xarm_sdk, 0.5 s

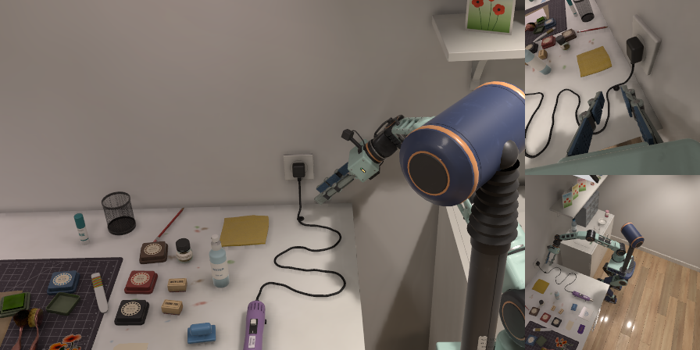R 670 382 103, 8 72 -69, 99 -11 0, 40. Camera -902 377 1176, 84 9 -54, 6 -100 -8
arm.set_servo_cartesian([669.8, 381.7, 102.6, 179.6, -46.2, 83.9])
arm.set_gripper_position(247)

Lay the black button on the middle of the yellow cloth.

arm.set_servo_cartesian([679.9, 419.1, 57.0, 179.9, -45.3, 83.9])
arm.set_gripper_position(166)
